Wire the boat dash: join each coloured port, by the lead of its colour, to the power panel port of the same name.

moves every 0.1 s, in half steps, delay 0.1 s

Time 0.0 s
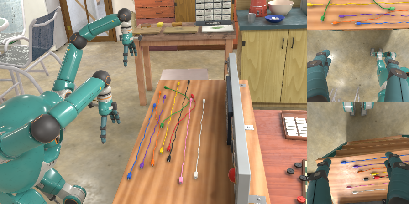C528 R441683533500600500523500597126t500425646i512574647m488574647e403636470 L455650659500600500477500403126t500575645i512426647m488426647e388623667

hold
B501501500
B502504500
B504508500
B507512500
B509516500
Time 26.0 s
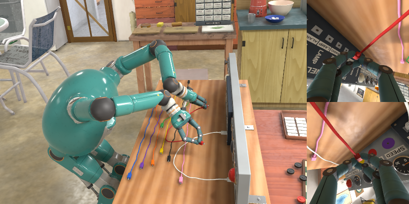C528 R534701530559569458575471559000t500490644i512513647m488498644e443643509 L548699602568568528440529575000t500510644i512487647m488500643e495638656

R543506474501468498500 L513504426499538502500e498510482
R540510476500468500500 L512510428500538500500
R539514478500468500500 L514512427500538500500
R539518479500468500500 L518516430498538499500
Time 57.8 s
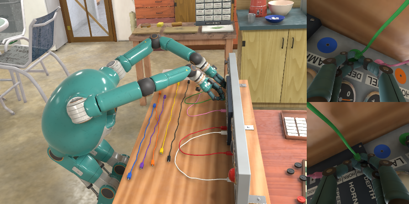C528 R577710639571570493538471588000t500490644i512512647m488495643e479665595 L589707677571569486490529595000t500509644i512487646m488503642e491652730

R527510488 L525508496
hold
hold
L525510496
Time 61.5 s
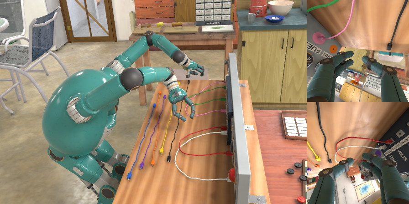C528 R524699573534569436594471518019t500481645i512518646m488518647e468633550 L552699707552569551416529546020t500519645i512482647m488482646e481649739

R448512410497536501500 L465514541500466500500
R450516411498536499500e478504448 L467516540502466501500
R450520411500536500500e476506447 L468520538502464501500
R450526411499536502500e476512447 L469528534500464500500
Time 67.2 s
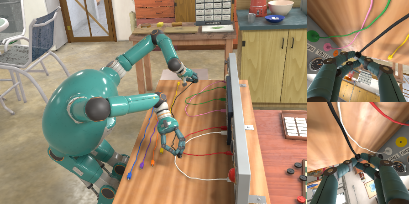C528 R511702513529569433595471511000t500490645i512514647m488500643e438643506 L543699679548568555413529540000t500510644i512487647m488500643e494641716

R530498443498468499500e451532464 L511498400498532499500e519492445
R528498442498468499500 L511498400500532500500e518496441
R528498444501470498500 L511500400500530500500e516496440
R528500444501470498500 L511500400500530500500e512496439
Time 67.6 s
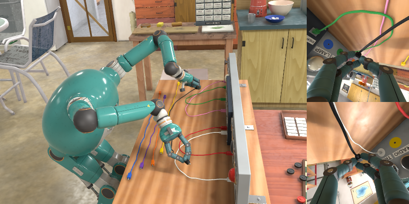C528 R517702501544568442590471533000t500490645i512514647m488500643e427649498 L545698656560568542425529560000t500510644i512487647m488500643e498639703

R530502443500468500500 L511502400500530500500e511500443
R530502443500468500500 L511502400498532499500e510504446
R529502445500470500500 L513500401497532501500e507504448
R529502445500470500500 L513502401499530502500t500493497i500514494e506506445
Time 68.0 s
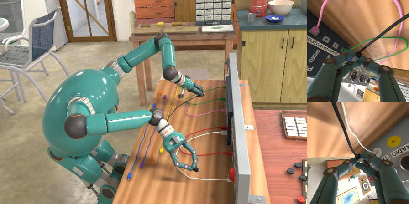C528 R524702489556569454580471553000t500490645i512514647m488500643e420652495 L548698634568568527441530575000t500510644i512487647m488500643e501639690

R529502445500468500500t500507497 L513502399500532500500t500494498e504508444
R531506445500468500500 L513504401498532499500e504512451
R531508445499468497500 L515506401498530499500e503514448
R535510448499468497500 L516510402500530500500t500491496i500515494m500501499
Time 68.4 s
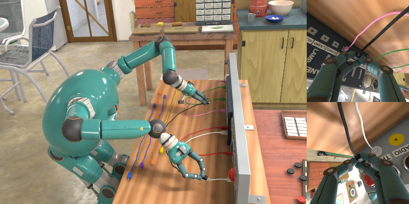C528 R531703476565569468566471570000t500490645i512514647m488500643e418654494 L550699611572569510460529587000t500511645i512487647m488500643e502641678

R534516450498468499500 L517514400500532500500t500488495i500516493m500503498
R535522453498470499500 L520520403498532499500t500486493i500518492m500505497
R534526461500472500500 L523528413498530499500t500484492i500519491m500506497
R530528474500478500500 L523532438500522500500t500483491i500521490m500507497e502528465
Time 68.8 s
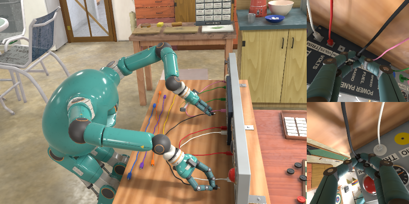C528 R538706466571568483548470583000t500490645i512514647m488500643e425657495 L554702589572569493481529594000t500510645i512488647m488501642e502647666

R521526488498486499500 L520532467500514500500t500482491i500522490m500507497
R510516497 L511520487t500485493i500520491m500504498
R504506499 L505508498t500491496i500516493m500499500
Lt500494498i500514495m500497502
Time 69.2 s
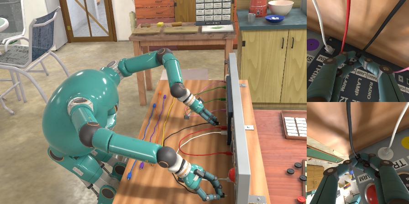C528 R543712462572568491538471588000t500490645i512514647m488500643e432662496 L558708580571569485491529595000t500510644i512488647m488503642e503652660

hold
R500500500500498500500
Li500513494m500499500
hold
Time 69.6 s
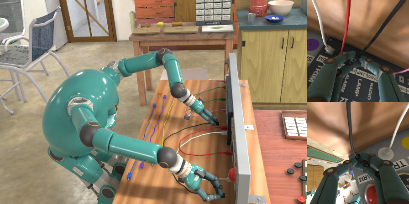C528 R543712462573568492538471588000t500490645i512514647m488500643e432663496 L558708580571569485492529595000t500511645i512488647m488501644e503652660

R502498501 L502498501
R510494497 L511498499500498500500
R518490496 L520498498500496500500
R523492495501500503500 L522498497499496502500
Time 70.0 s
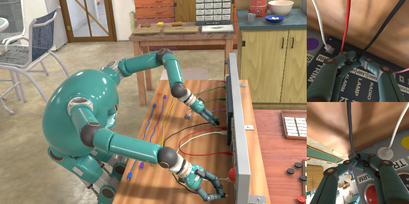C528 R544711462573568492538471588000t500490645i512514647m488500643e433663496 L559708580571568485491530595000t500511645i512488647m488500643e503652660

R523496495 L522498497
R520498496t500506498i500486494 L518500496500498500500
R515498499 L514500496
R511500499 L511500498
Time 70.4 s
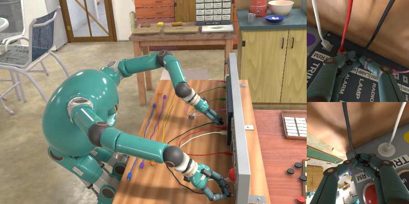C528 R549710461572569492538471588000t500490645i512514647m488500643e440665499 L564708579571569487489530595000t500511645i512488647m488500643e503654658

R509502499 L508500501
R507502498 L506502500
R509502499t500509496m500499499 L511502499t500491496i500513494m500501499
R511502499t500511495i500485494m500497499 L511502499t500489495i500515494m500503499
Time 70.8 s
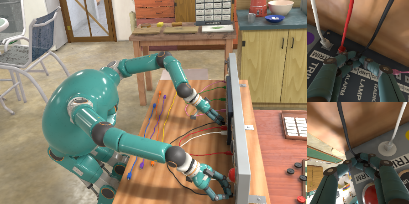C528 R550710460572569492538471588000t500490645i512513647m488500643e443666500 L566707579571569487488530595000t500511645i512488647m488500643e503655657

R513502500t500514493i500483493m500496498 L513504500t500486494i500516493m500504498
R515504501t500515492i500482492m500494497 L515504501t500484493i500518492m500505498
R516504501t500517491i500480491m500493497 L517504499t500482491i500520491m500506497
R518506502t500519490i500478490m500492496 L519506500t500480490i500521490m500507496
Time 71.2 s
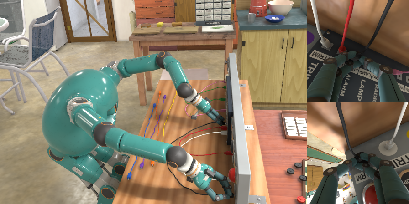C528 R551710460572569492538471588000t500490645i512513646m488499643e445667501 L566707579571569487489530595000t500511645i512489646m488502642e503656657

R520506503 L519508500t500481490
R520504503 L522508499
R522506503 L523508500
R525508502 L525508500
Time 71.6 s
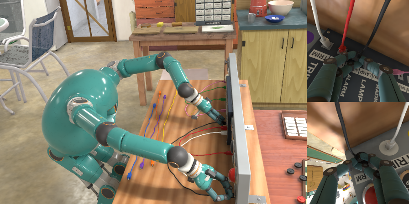C528 R552710460571570492538471588000t500491644i512512646m488497642e446667502 L567707579571569487489530595000t500510644i512488646m488504642e503656656

R526508505t500520489i500481493 L527510501t500480490i500519492
R526508505
hold
hold
